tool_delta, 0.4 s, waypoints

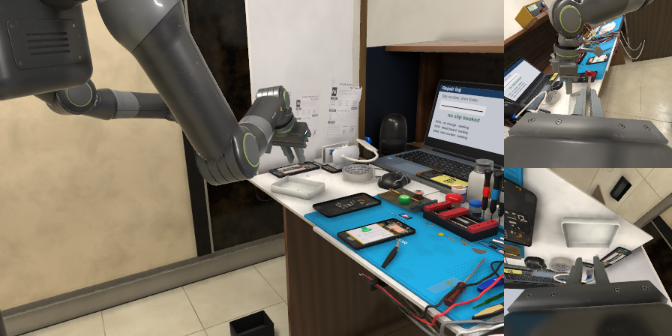R 97 326 1050, 29 82 49, -86 0 50, 20. L -69 259 1047, 79 36 -49, -61 53 -59, 7. Camera 428, -2 31 95, 100 7 0

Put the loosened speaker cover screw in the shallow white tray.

done
